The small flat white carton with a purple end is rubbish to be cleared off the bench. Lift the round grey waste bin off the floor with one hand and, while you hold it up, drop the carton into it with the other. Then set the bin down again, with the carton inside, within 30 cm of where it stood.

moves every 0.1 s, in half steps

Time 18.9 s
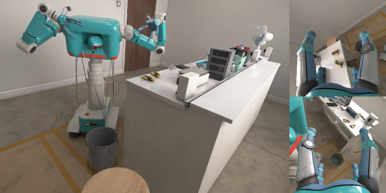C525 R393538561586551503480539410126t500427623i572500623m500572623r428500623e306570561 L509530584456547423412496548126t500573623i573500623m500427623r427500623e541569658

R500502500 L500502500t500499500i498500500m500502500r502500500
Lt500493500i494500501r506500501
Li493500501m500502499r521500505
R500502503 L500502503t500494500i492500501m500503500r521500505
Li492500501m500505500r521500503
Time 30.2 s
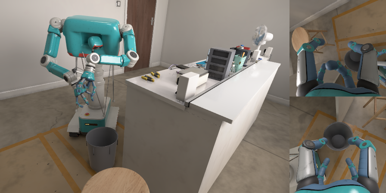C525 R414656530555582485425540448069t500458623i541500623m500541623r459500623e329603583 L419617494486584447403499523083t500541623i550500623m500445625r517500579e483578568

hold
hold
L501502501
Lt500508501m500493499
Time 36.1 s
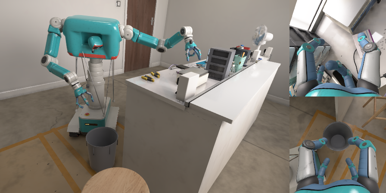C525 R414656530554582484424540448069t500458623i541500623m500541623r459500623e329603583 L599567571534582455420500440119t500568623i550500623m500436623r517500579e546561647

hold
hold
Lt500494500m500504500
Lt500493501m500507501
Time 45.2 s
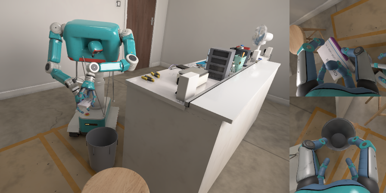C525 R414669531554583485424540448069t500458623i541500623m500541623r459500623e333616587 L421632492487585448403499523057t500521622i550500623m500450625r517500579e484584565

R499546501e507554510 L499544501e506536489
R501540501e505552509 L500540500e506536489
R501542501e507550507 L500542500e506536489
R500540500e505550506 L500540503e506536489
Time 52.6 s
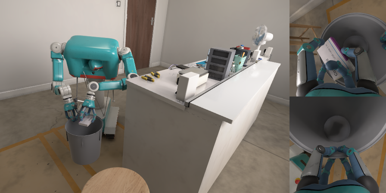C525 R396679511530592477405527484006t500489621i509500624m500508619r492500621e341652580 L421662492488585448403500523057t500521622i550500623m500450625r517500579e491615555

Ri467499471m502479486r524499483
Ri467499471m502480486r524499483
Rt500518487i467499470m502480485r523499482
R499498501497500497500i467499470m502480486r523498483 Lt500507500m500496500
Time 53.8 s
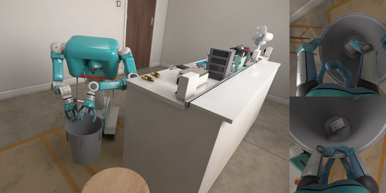C525 R396679511531592476405527484006t500489621i509500624m500508620r492500621e341652580 L421662492488585448403500523091t500549624i550500623m500445624r517500579e491615555

Rt501518487i466498469m503481487r523498484
Rt501518487i466498469m503481487r523497484 Lt500504499
Rt501519486i466498469m503481487r522497484
Rt501518487i466498469m503481488r522497484
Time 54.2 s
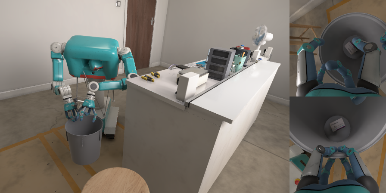C525 R396679511531592476405527484006t500489621i509500624m500508620r492500621e341652580 L421662492488585448403500523095t500554623i550500623m500446623r517500579e491615555

R500502500499498496500t501518487i466498469m503481488r522497485 Lt500496500m500504500r491500517
R501514501499492496500t501519487i466498469m504481488r522497485 L500496497t500504500i509500500m500496500r455500542
R503530503497486497500t501519487i466498469m504481488r522497485 L500488492t500514500i517500500m500487500r418500541
R511552509497476497500t501519486i466498468m504482488r522497485 L499480484t500518500i521500500m500481500r422500526
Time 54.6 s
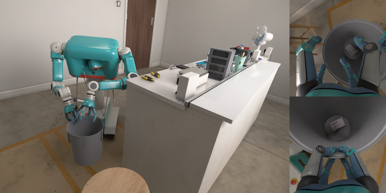C525 R397684511533592479407528476006t500489621i509500624m500508620r492500621e340652580 L421660490488585448403500523111t500563624i562500624m500438624r466500625e491614554

R521574516497470497500t501519486i466498468m504482488r522497485 L501476480t500513500r445500504
R532580525497470497500t501519486i466498468m504482488r521497485 L502474479t500507499i507500499r475500496
R540578531497470497500t501519486i465498468m504482489r521497485 L501472477t500503500
R544576533499472496500t501519486i465497468m504482489r521497485 L501472477t500501500
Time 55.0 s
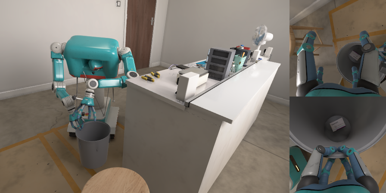C525 R405702517537592487415528455006t500489621i509500624m500508620r492500621e342653582 L421654485488585448403500523126t500573623i572500623m500427623r428500623e489610552

R544574536499474496500t501519486i465497468m504482489r521497486 L501474480
R538566533499476496500t501519486i465497468m504482489r521497486 L501476483499500501500
R530560524497478497500t501519486i465497467m504483489r521497486 L501480483
R523552516497482497500t501519486i465497467m504483489r521497486 L501482486
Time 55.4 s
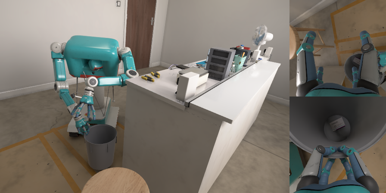C525 R413717523539592494424528441006t500489621i509500624m500508620r492500621e347652582 L421649481487584448403499523126t500573623i572500623m500427623r428500623e488607551

R514544512499486496500t501519486i465497467m504483489r520497486 L499486490
R507532507499490496500t501519485i465497467m505483489r520496486 L502490493
R503524503499492496500t501519486i465497467m505483490r520496487 L502494496
R500512500t501519486i465497467m505483490r520496487 L500496497
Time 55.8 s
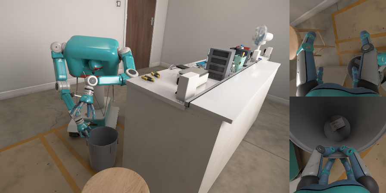C525 R414724524540591497429529435006t500489621i509500624m500508620r492500621e351649579 L422647479487584448403499523126t500573623i572500623m500427623r428500623e487606550

Rt501519486i465497467m505484490r520496487
Rt501519486i465497467m505484490r520496487
Rt501519485i465497466m505484490r520496487
R500502500503500500500t501515490i471498477m502488493r515498491
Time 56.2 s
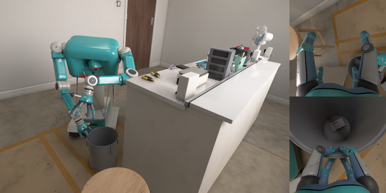C525 R414724524540591496429529435006t500489621i509500624m500508620r492500621e351649579 L421647479487584448403499523126t500573623i572500623m500427623r428500623e487605550

R501504501t500505497i489499494m501496498r505499497
Rt500499500i501500500m500501500r499500500
R499506501t500498500i502500500m500502500r498500500
Rt500497500i503500500m500504501r496500501
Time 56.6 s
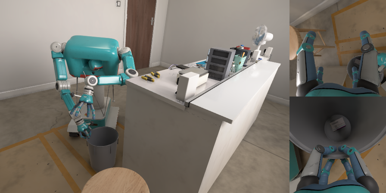C525 R414725524540592498429529436009t500487621i511500625m500510620r491500621e352648578 L421647479487584448403499523126t500573623i572500623m500427623r428500623e487605550

Rt500496500i504500499m500505500r495500500
Rt500485501i519500498m500515502r485500501
Rt500473501i530500497m500523503r477500502
R499498501t500470501i532500498m500529503r471500502 L501500501
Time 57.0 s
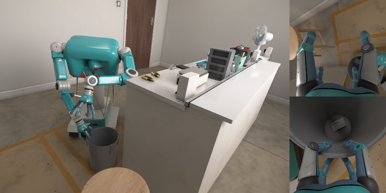C525 R414725524540591498429530436047t500466623i531500623m500526622r474500623e352648578 L421647479487584448403499523126t500573623i572500623m500427623r428500623e487606550

R497486500t500481501i522500500m500524502r476500501
R494472500t500493500i510500500m500515500e476512506
R490458501i503500501e470516509
R487448504e470514512
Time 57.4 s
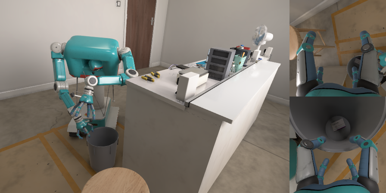C525 R413717524540591498429529436078t500454623i546500623m500545623r455500623e348651580 L422647479487584448403499523126t500573623i572500623m500427623r428500623e487606550

R486432502r498500500
R483422502m500501500
R480418502
R482420501
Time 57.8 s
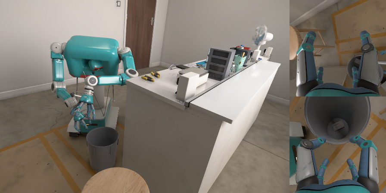C525 R409700525540591497429529436078t500454623i546500623m500546623r454500623e341653582 L422647479487584448403499523126t500573623i572500623m500427623r428500623e487606550

R484436501
R490456501
R496478501
R499492501
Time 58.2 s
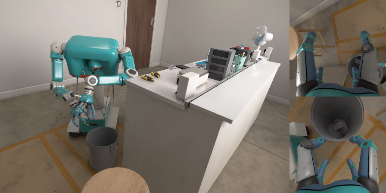C525 R407692525540592497429529436079t500454623i546500623m500546623r454500623e339653581 L422647479487584448403499523126t500573623i572500623m500427623r428500623e487606550

hold
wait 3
R503500500
hold
hold
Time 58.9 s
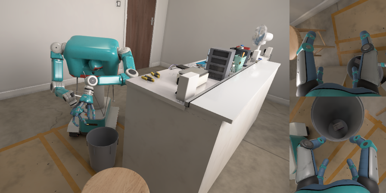C525 R407692525540591498429530436079t500454623i546500623m500546623r454500623e339653581 L422647479487584448403499523126t500573623i572500623m500427623r428500623e487606550

R500502500
hold
hold
hold
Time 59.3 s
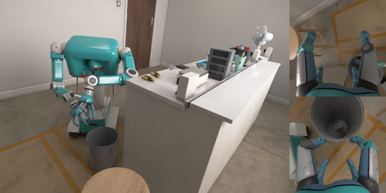C525 R407692525540591498429529436079t500454623i546500623m500546623r454500623e339653581 L422647479487584448403499523126t500573623i572500623m500427623r428500623e487606550

hold
hold
hold
hold
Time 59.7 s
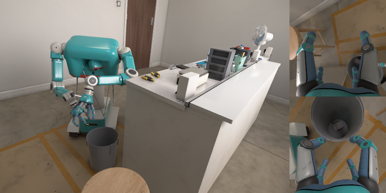C525 R407692525540591498429529436079t500454623i546500623m500546623r454500623e339653581 L422647479487584448403499523126t500573623i572500623m500427623r428500623e487606550

done
